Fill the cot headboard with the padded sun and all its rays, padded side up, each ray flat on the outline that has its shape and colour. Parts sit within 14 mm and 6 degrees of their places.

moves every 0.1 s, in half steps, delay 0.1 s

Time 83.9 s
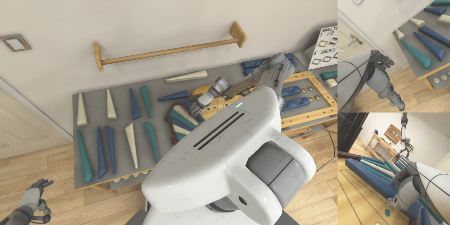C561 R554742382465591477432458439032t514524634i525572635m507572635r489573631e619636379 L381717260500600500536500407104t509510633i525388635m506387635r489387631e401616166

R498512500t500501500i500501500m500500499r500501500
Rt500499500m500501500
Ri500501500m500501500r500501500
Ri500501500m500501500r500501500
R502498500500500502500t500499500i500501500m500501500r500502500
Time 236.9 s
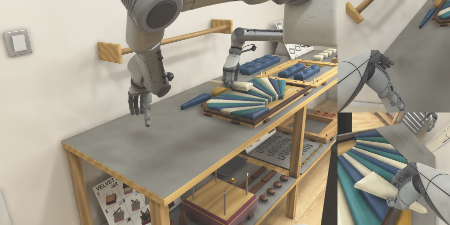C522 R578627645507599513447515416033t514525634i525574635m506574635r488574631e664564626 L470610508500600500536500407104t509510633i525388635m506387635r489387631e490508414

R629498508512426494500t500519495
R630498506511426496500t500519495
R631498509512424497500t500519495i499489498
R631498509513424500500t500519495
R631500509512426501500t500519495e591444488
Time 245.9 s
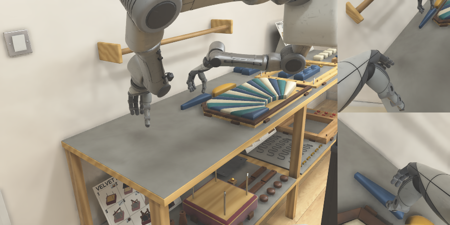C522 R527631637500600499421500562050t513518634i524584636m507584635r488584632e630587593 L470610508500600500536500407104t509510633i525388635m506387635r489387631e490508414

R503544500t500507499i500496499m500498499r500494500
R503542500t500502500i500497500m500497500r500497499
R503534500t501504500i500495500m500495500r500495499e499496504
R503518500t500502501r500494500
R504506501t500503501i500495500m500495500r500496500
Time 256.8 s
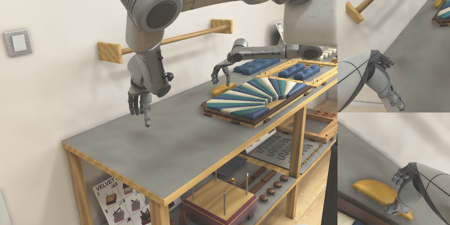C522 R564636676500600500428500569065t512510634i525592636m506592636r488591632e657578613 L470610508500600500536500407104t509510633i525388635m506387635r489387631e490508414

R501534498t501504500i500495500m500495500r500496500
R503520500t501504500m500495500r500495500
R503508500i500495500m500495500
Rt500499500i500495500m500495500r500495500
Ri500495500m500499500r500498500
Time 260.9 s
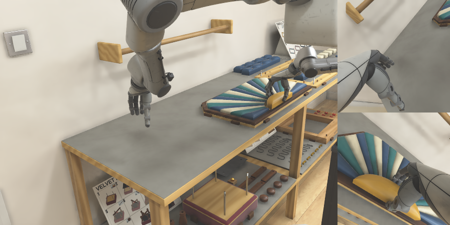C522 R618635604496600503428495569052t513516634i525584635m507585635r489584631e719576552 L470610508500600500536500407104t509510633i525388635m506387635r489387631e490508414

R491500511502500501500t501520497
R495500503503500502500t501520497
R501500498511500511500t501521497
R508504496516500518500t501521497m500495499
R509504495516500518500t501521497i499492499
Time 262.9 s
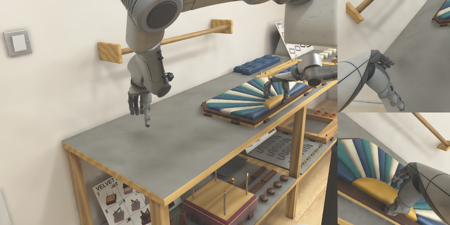C522 R617635605484597516430477568067t511507634i525591636m507591636r489592631e718576540 L470610508500600500536500407104t509510633i525388635m506387635r489387631e490508414

R502498501t499496500i500503500m500503500r500503500
R502484501t499493500i500507500m500507500r500506500
R504468501t500497500i500503500m500503500r500502500
R519448508498500499500t500499500i500504500m500504500r500504500
R536434516495500496500t500497500i500506500m500506500r500506500
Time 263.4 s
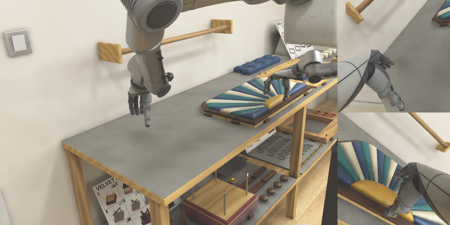C522 R617631606484597516430478568077t511502634i525596636m507596636r489596632e719575541 L470610508500600500536500407104t509510633i525388635m506387635r489387631e490508414

R555432528495500493500t499493500i500509500m500509500r500509500e560442566
R568436536493500492500t499491500i500510500m500511500r500510500
R576440540492500491500t499491499i499507500m500511499r500510500
R576440540490500490500t499494499i500507499r500508500
R575442537490500490500
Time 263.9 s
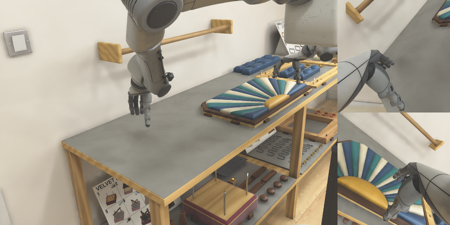C522 R633614614490599510429486569101t509492634i525608636m507610635r489610632e735559556 L470610508500600500536500407104t509510633i525388635m506387635r489387631e490508414

R575442537490500490500
R571446536492500491500
R564452532493500492500i500501500
R548462523495500493500
R533474516497500495500
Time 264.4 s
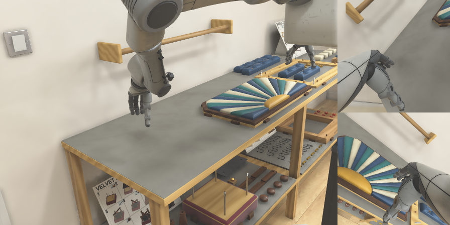C522 R652600623498600501428498570104t509490633i525613635m507612635r489613632e748528569 L470610508500600500536500407104t509510633i525388635m506387635r489387631e490508414

R518486509
hold
hold
R502500497
hold
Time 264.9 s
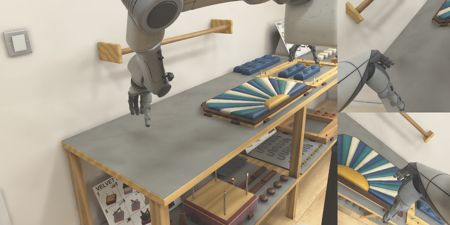C522 R655597624500600500428500570104t509490633i525613635m507612635r489613632e749519572 L470610508500600500536500407104t509510633i525388635m506387635r489387631e490508414

hold
hold
R502500497
hold
hold
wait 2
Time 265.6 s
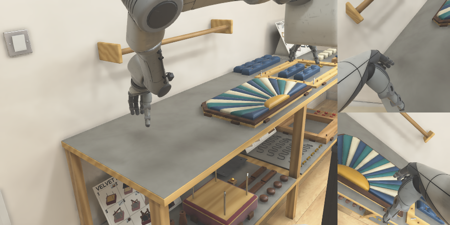C522 R655598624500600500428500570104t509490633i525613635m507612635r489613632e749519571 L470610508500600500536500407104t509510633i525388635m506387635r489387631e490508414

hold
hold
hold
hold
hold
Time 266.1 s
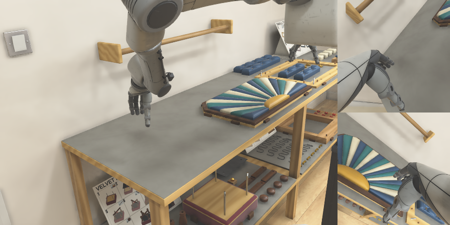C522 R655598624500600500428500570104t509490633i525613635m507612635r489613632e749519571 L470610508500600500536500407104t509510633i525388635m506387635r489387631e490508414

done
